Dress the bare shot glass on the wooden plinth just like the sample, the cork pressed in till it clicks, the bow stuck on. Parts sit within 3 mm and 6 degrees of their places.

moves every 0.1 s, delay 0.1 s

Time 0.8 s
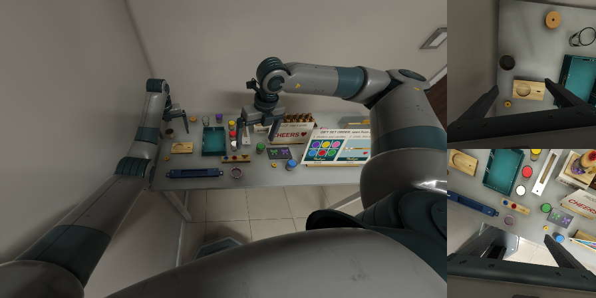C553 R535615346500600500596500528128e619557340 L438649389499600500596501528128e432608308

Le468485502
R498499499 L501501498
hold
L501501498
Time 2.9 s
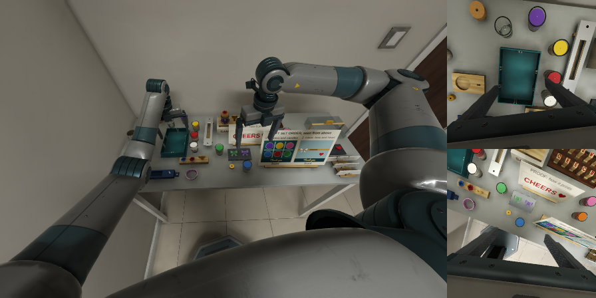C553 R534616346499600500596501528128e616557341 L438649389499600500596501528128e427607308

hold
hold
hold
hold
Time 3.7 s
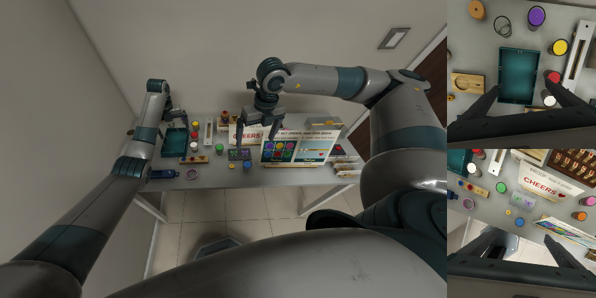C553 R535615346500600500596500528128e619557340 L439649389500600500596500528128e429607308

hold
hold
R499498498 L500498498
R499494499e499496501 L499494498e500493502
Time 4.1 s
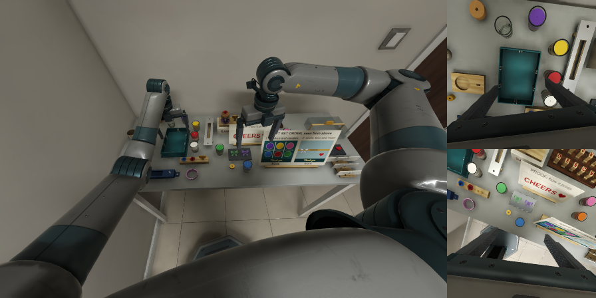C553 R535615346500600500596500528128e619557340 L439649389500600500596500528128e429607308

R499487499e499489501 L499487498e500486502
R499479499e499481501 L499479499e500477502
R499471498e499474501 L499470499e501471503
R500466498e499471501 L499467498e501468503
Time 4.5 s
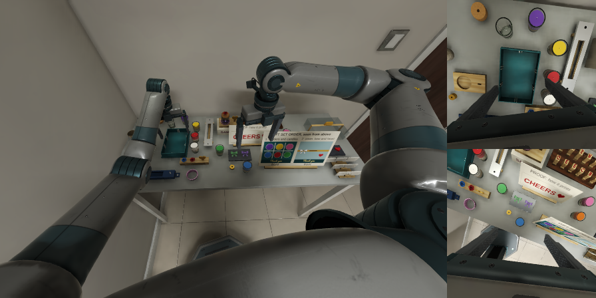C553 R535615346500600500596500528128e619557340 L439649388500600500596500528128e429607308

R499465498e499470501 L499465498e501467503
R499467499e499471501 L500467498e501467502
R499469499e499471501 L500469499e501467502
R499470499e499471501 L500470499e501467502
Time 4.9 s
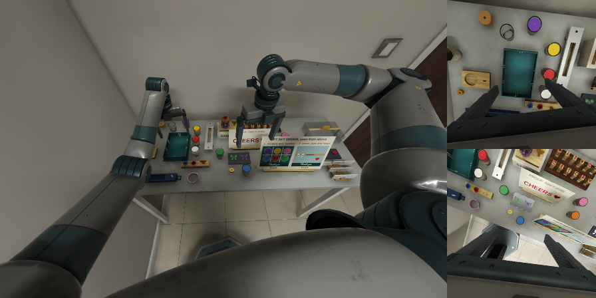C553 R535614346500600500596500528128e619556341 L439647389500600500596500528128e429607308

R499470498e499471500 L499470499e500468502
R499470498e499472500 L499470498e500469502
R499470498e499473500 L499471498e500469502
R500470498e499473500 L499471498e501469502
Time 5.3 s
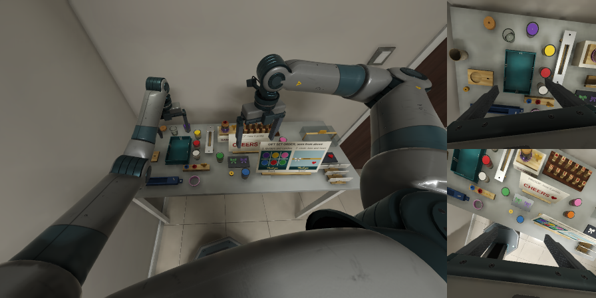C553 R535614346500600500596500528128e619556340 L439647389500600500596500528128e429607308

R500471499e499473500 L500471498e501469501
R500470499e499472500 L500470498e501468502
R499472499e499472500 L500472498e501468501
R499476498e499474500 L499476499e501470501
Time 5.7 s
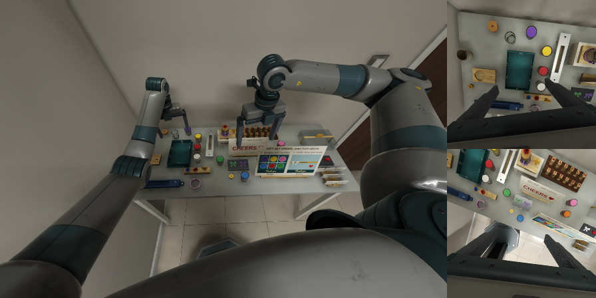C553 R535614346500600500596500528128e619556340 L439647388500600500596500528128e429607308

R499484498 L499484499e501477501
hold
hold
hold
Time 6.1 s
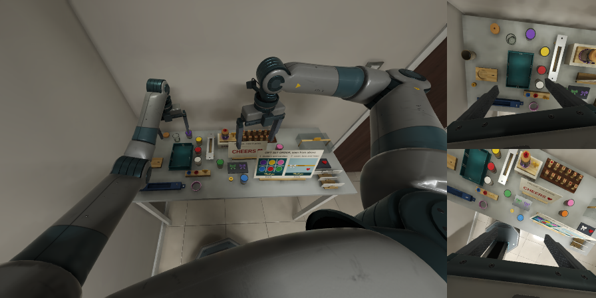C553 R535615346500600500596500528128e619557340 L439649389500600500596500528128e429608308

hold
hold
R499500498500500500460 L500498497502500500460
R498507496500500500460 L501502493508500502460
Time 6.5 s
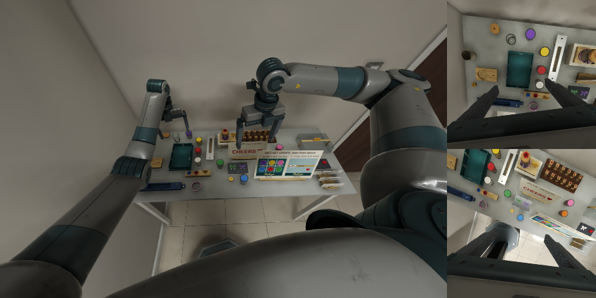C553 R535616345500600500596500528128e619557340 L439649389500600500596500528128e429608308

R497519494500500500460 L504506487515500504460
R495536491500499500481 L508511477521500506472
R494551488 L512515468524500507500
R493561486 L515518459525500507500
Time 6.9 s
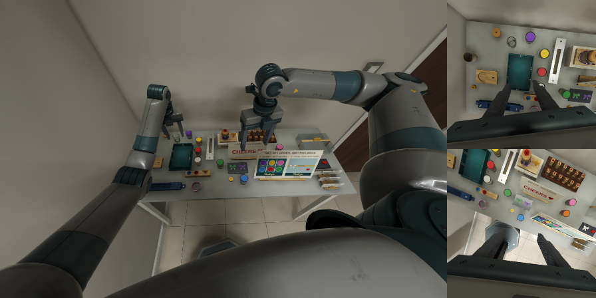C553 R534620345500600499596500528088e619560340 L440651386497599512596500528060e428617301

R492566484501499500500 L518520454525500507500
R492568484501499500500 L519521451525500507500
R492569484 L520521449525500507500
R493569485500499500500e491538495 L520521449525500507500
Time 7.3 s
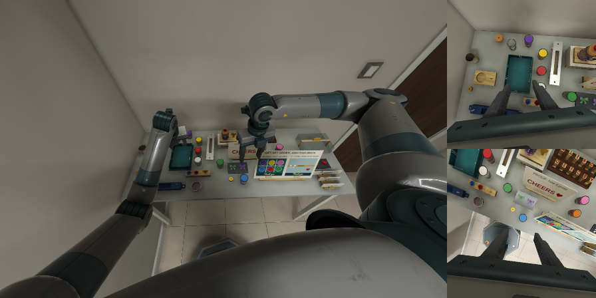C553 R532640341500600500596500529069e617571340 L445657374489592537596500528060e427637279

R493568485e491537494 L520521448525500507500
R493563486501499500500e489533495 L520520448525500508500
R494555487501499500500e491530494 L520519448525500507500
R495543489 L520519447524501507500
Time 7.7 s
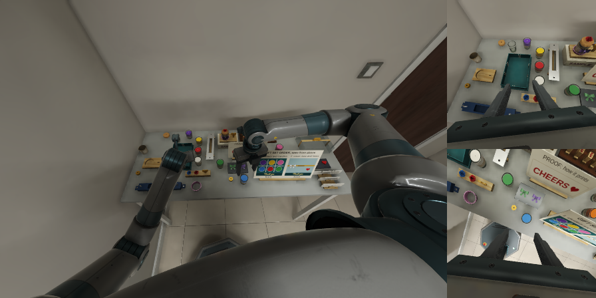C553 R530661337500600499595500530069e614583338 L451664359482578560596500529060e426651253

R496531492 L521519447521501506500e497513416
R497519495 L522521445515501504500e500508426
L522522444e503504436
L522524444e506502442
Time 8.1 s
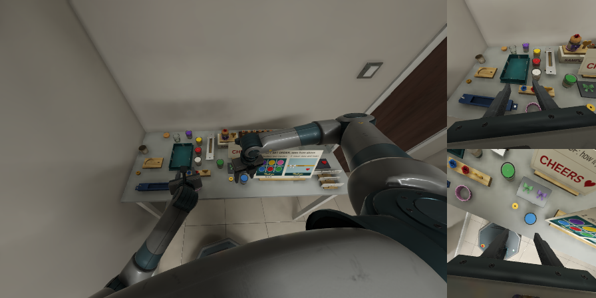C553 R529673335500600500595500531069e612589337 L457670343478561576596500528060e425656227

L522525444e508499446
L522526443e508497448
L521525444e507495450
L519523448e506494455
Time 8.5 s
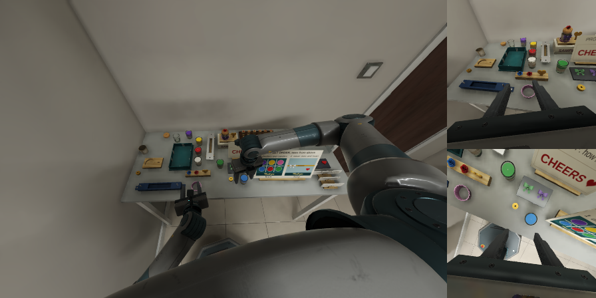C553 R529674335500600500595500531069e612590337 L463678327478558578596500528060e427656209

L517520454e506494461
L513515464e505495470
L510511473e504496478
L505506483e502498487
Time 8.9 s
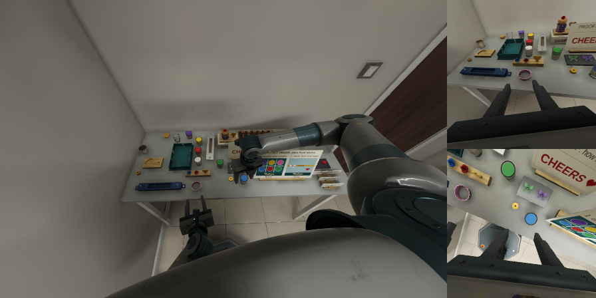C553 R529674335500600500595500531069e611590337 L469685312478558578596500528060e428654196

L502503491e501499494
Le500500498
hold
hold
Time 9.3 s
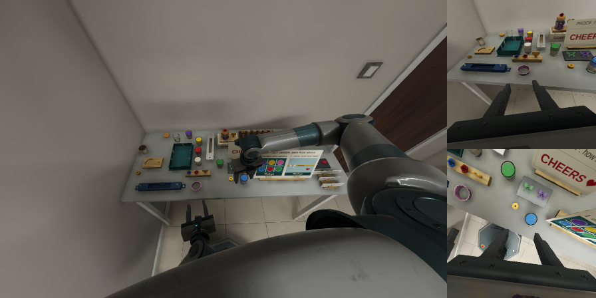C553 R529674335500600500595500531069e611590337 L470686308478558578596500528060e429654193

hold
hold
R499498497 L499499498
hold
hold
L499499498
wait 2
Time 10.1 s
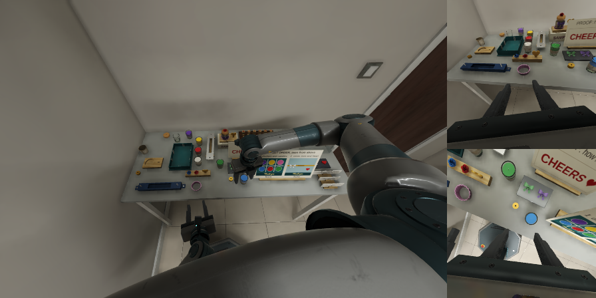C553 R529674335500600500595500531069e611590337 L470686308478558578596500528060e429654192

B501499503
B504496511
B508492524
B512487537
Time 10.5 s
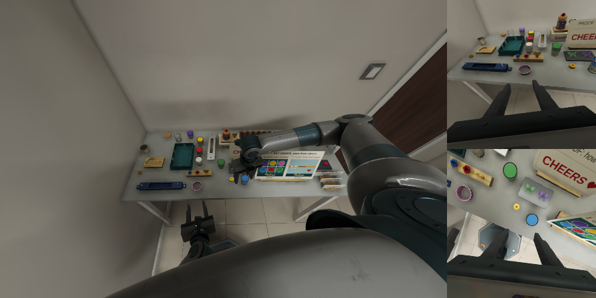C553 R529673335500600500595500531069e612590338 L470686308478558578596500528060e429654193

B516483549
B520480559
B524477567
L500500499 B526475573
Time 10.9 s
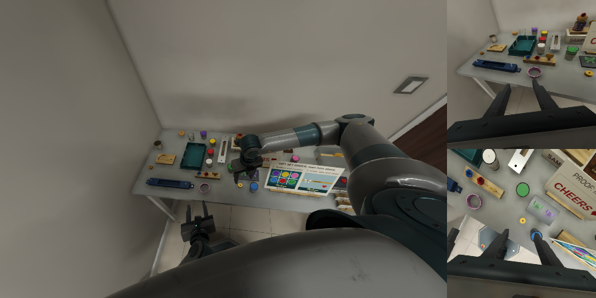C553 R528674335500600500595500531069e613590334 L470686308478558578596500528060e427654193

B527474578
B528474580
B528474580
B527474578
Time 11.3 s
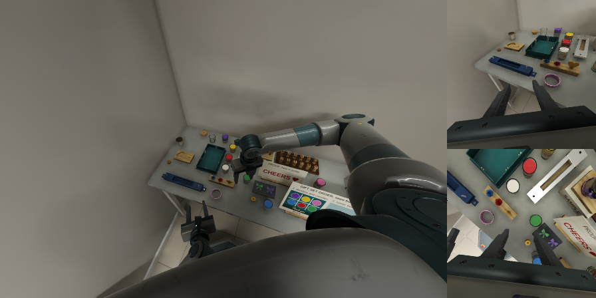C553 R528674335500600500595500531069e613590333 L470686308478558578596500528060e427654193

B525476573
B523478566
B520481558
B516484548
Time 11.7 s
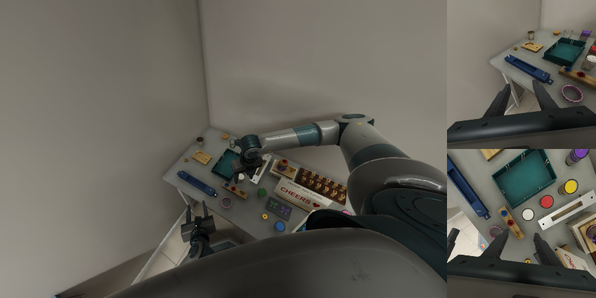C553 R528674334500600500595500531069e613590333 L470686308478558578596500528060e427653192

B512488537
B508492524
hold
hold
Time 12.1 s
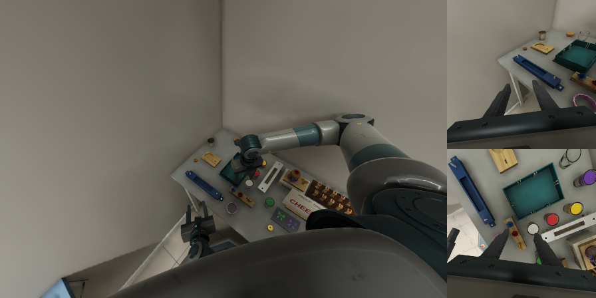C553 R528674334500600500595500531069e611590336 L470686307478558578596500528060e428653191

hold
hold
hold
hold
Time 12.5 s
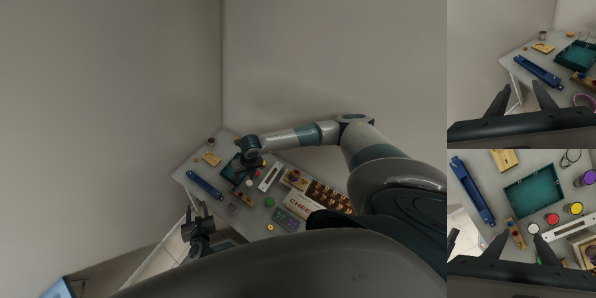C553 R529673335500600500595500531069e611590338 L470686308478558578596500528060e429654193

R495502491
R490506480500499500500
R482513464500497500500
R476520452500496500500
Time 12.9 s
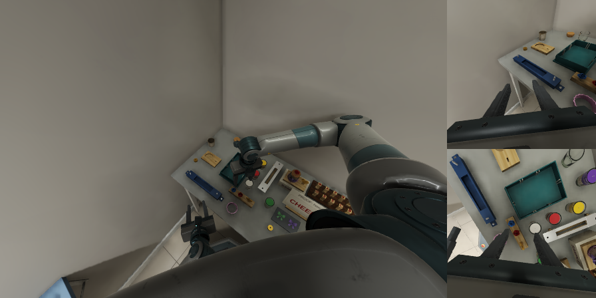C553 R527675332500600500595500531069e610591337 L470686308478558578596500528060e429654192

R471527444500496500500
R470531442500496500500
R474535450500496500500
R480536460
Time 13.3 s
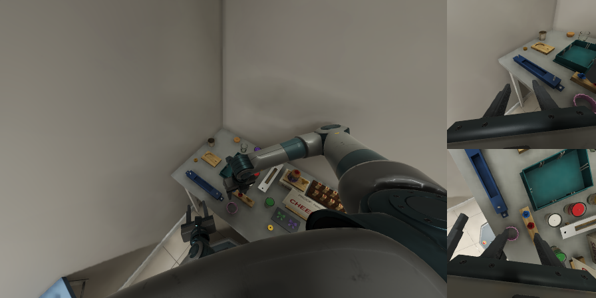C553 R519683316501600500594500535069e601601337 L470686308478558578596500528060e429654192

R488533475
R494526486
R498516494500499501500
hold
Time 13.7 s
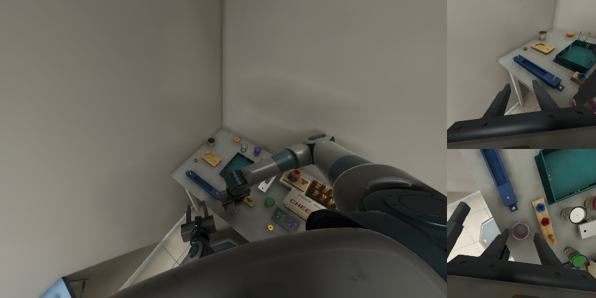C553 R515693308500600500593500537069e594612334 L470686308478558578596500528060e429654192

R499503498
hold
hold
hold
hold
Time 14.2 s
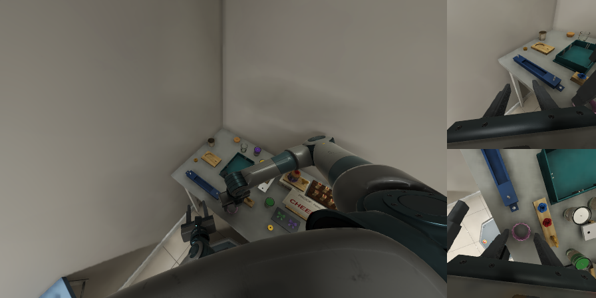C553 R515694308500600500593500538069e594612333 L470686308478558578596500528060e429654192

R499506499
R499513499501501499500
R499518499
R499518499
R499514499
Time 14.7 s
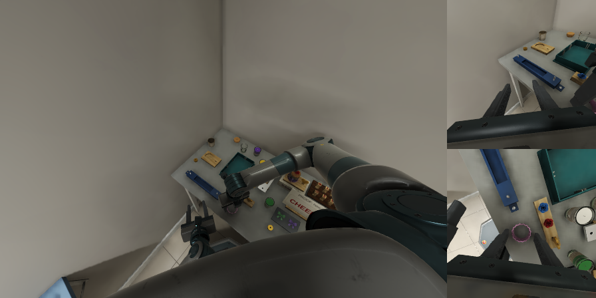C553 R515697308500600500593500537069e593613332 L470686308478558578596500528060e429654192

R500510499
hold
hold
hold
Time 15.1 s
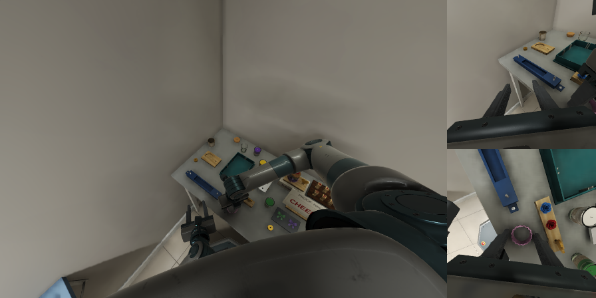C553 R515701308501600500593499537069e593615331 L470686308478558578596500528060e429654192

hold
R500499499500500500480
hold
hold
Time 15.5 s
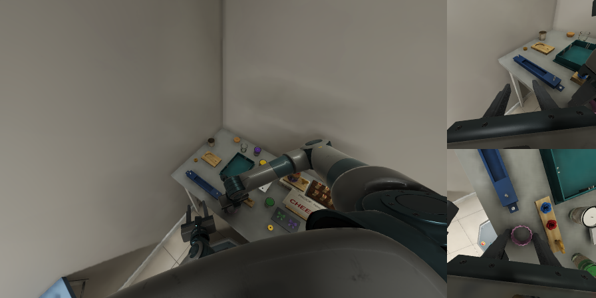C553 R515701308501600500593499537057e593615331 L470686308478558578596500528060e429654192

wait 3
R500500499500500500495
hold
R500498499
R500492499
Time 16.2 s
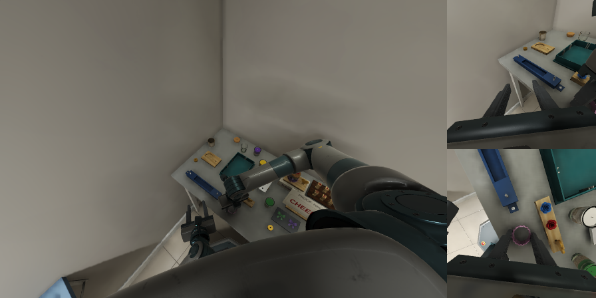C553 R515701308501600500593499537052e593615331 L470686308478558578596500528060e429654192

R499482502
R494469512
R489459524
R482459539
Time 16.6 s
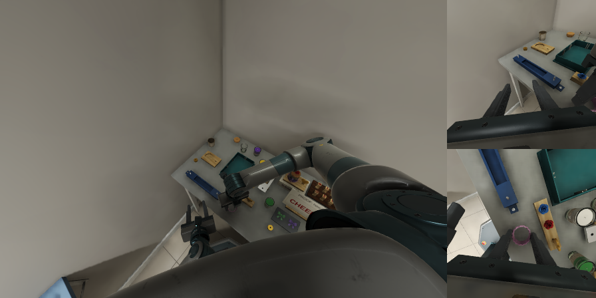C553 R514696310500600500593500537052e593613333 L470686308478558578596500528060e429654192

R477464550
R474473558
R472479562
R472485564
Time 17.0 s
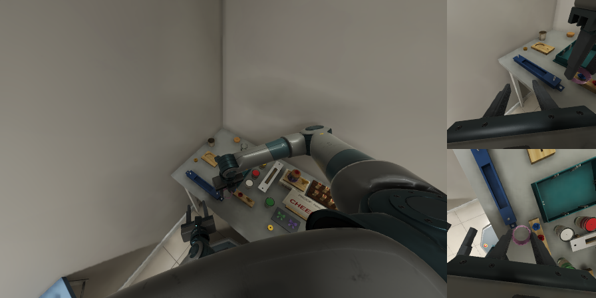C553 R508686325501600500593499537052e590605340 L470686308478558578596500528060e429654192

R471488565
R471491566
R471494566
R471497566
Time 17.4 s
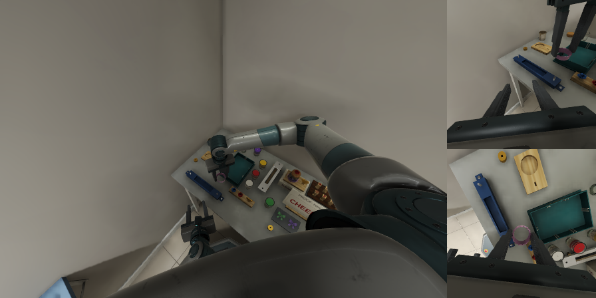C553 R499682345501600500593499537052e583599345 L470686308478558578596500528060e429654192

R471500566
R471503566
R472505566
R472510565
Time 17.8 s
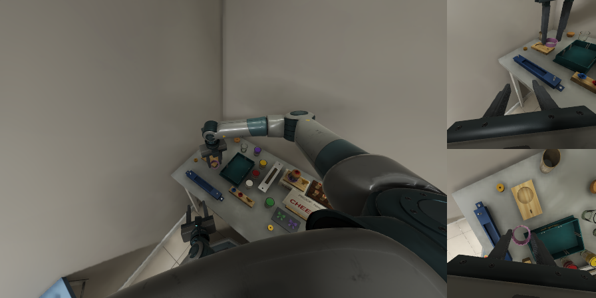C553 R490683365501600499593499537052e572595349 L470686308478558578596500528060e429654192

R473516562
R477523553
R483528541
R490528525
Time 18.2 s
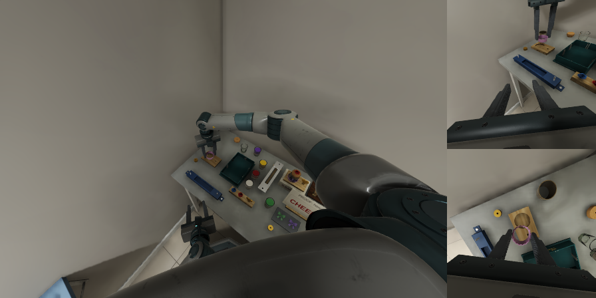C553 R483688384501600499593500537052e558595350 L471686308478558578596500528060e429654192

R495523513
R499515504
hold
hold
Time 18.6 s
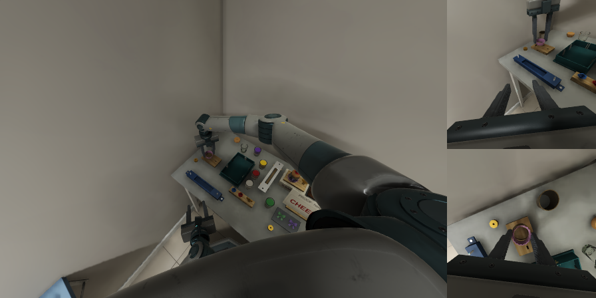C553 R481695389501600500593499537052e550598348 L471686308478558578596500528060e429653192

hold
R500500499
hold
hold
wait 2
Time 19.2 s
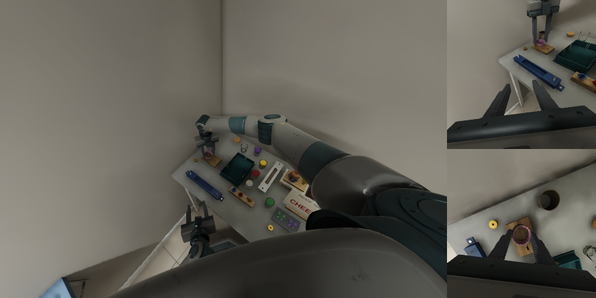C553 R481696389501600500593499537052e549599348 L471686308478558578596500528060e429653192

R500501499
R499503498500499501500
R499505498
R500506498
R500506499500500500500
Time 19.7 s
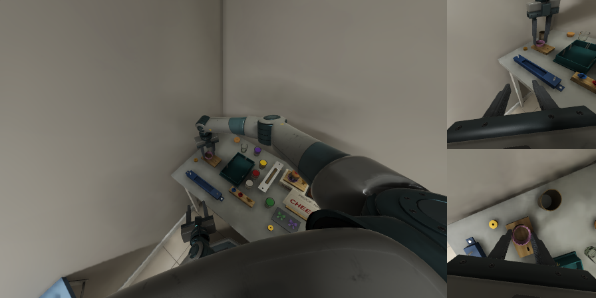C553 R481697389500600500593500538052e549599347 L471686308478558578596500528060e429653192

R500506499
R500506500
R500506499
R500505499
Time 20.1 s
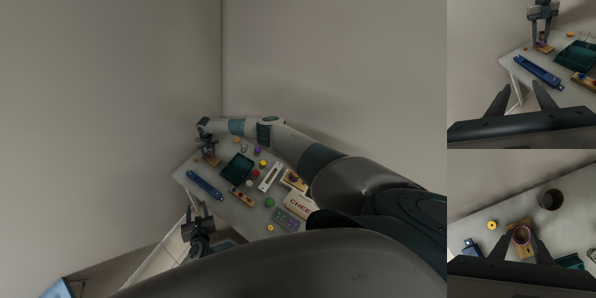C553 R481699389500600500593500537052e548600347 L470686308478558578596500528060e429653192

hold
hold
R500499499
hold
hold
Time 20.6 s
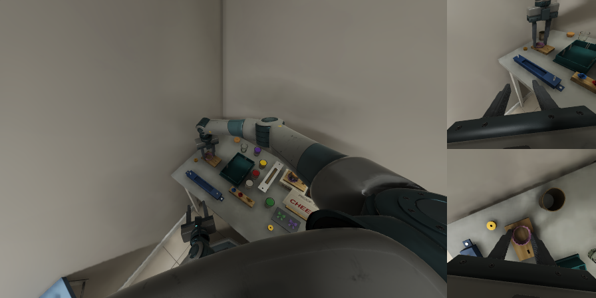C553 R480700389500600500593500537052e547601346 L470686308478558578596500528060e429653192

hold
hold
hold
R501499499500500500514
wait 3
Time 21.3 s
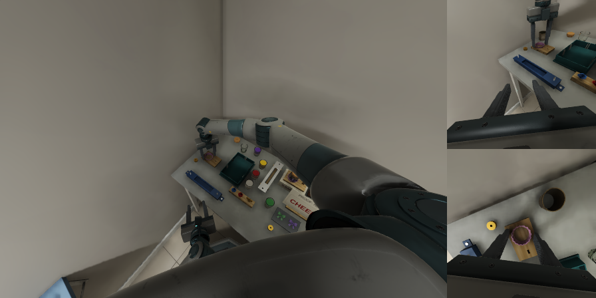C553 R481700389500600500593500537066e547601346 L471686308478558578596500528060e429654192

R500498499
R500490499
R500480501501499501500
R503468514504496502500
R506461530508493504500
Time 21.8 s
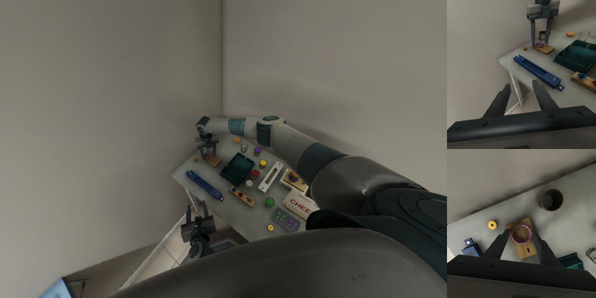C553 R481697389500600500593500538066e548600347 L471686308478558578596500528060e429653192

R510460546510491505500
R512465556511489506500
R512475557511490506500
R509486552510491505500
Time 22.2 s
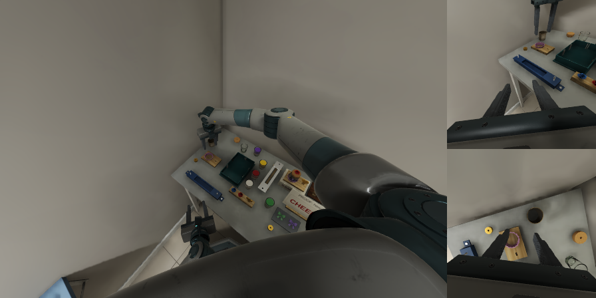C553 R483686402494599510589500547066e554593351 L470686308478558578596500528060e429653192

R506498538507494504500
R503506522
R501508510
hold
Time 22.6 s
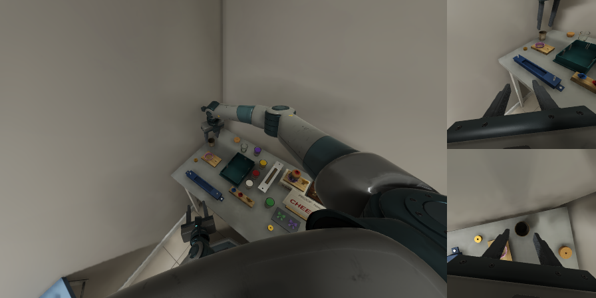C553 R485685414489598516585501552066e554592351 L470686308478558578596500528060e429653192

R500502500
R500500499501500500500
hold
hold
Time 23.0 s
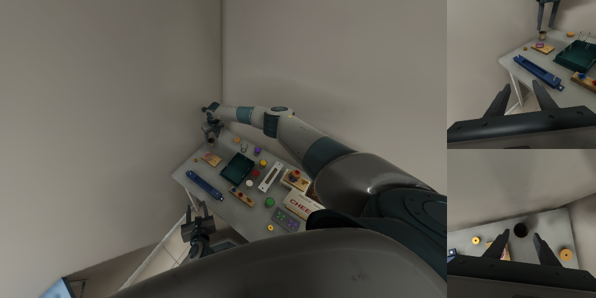C553 R485687415489598517585500552066e554593351 L470686308478558578596500528060e429653192

hold
R498509501500500500495
R496518503500499499500
R495525504
R495525504
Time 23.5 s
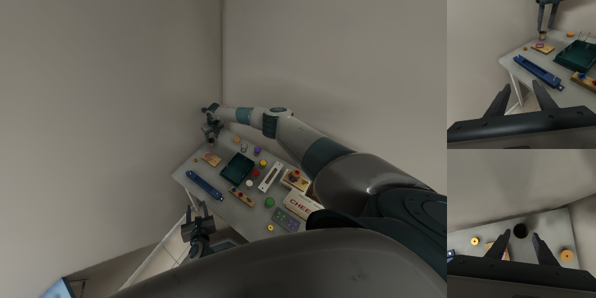C553 R485689415489598517585500553061e552594350 L470686308478558578596500528060e429653192

R497520503
R499514501
R500507500
R500503500
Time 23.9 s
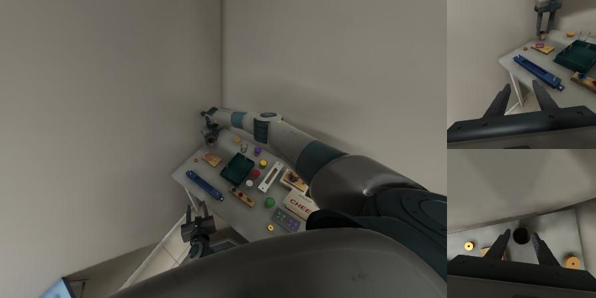C553 R484696416490598516585500553061e545597348 L471686308478558578596500528060e429653192

hold
hold
hold
hold
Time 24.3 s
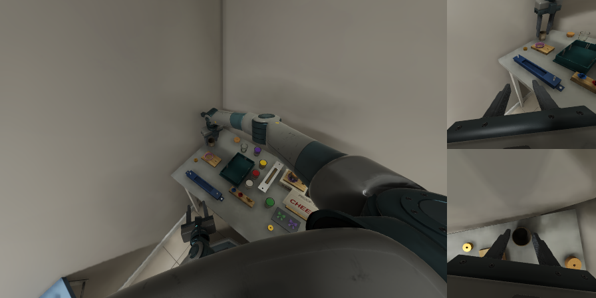C553 R483697417490598517585500553061e543598347 L471686308478558578596500528060e429653192

hold
hold
R501498498
hold
hold
R501498499
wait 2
R501499499500500500485
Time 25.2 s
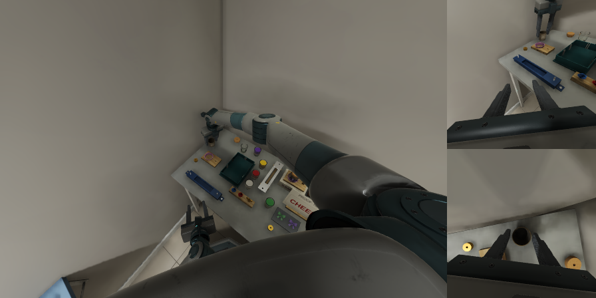C553 R484697417490598517585500553061e544597347 L470686308478558578596500528060e429653192

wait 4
R500499498500500500497
hold
hold
R500494498
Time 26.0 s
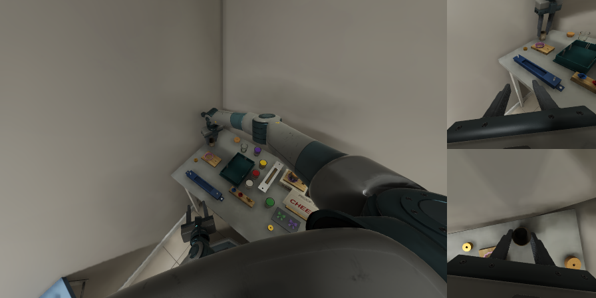C553 R484697417490598517585500553048e544597347 L470686308478558578596500528060e429653192

R500487498
R499477491500502500500
R498469476501505500500
R497467459500508500500
